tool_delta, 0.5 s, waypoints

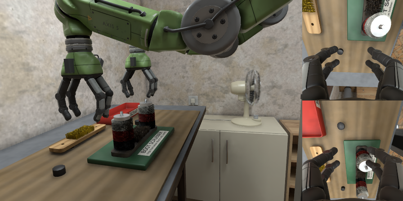R -49 111 769, -1 100 0, 94 1 -34, 68, tips 19 -42 146, 18 42 146, -18 41 146, -18 -42 147. L -167 115 496, -1 100 0, 94 1 -33, 68, tips 18 42 147, 18 -42 147, -18 -41 147, -18 42 146. Base. Camera 267, -1 18 98, 100 6 0

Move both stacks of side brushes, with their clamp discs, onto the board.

R454541517499500500501t500500500i500500500m500500500r500500500 L567558511499500500501t500500500i500500500m500500500r500501500 B500500500
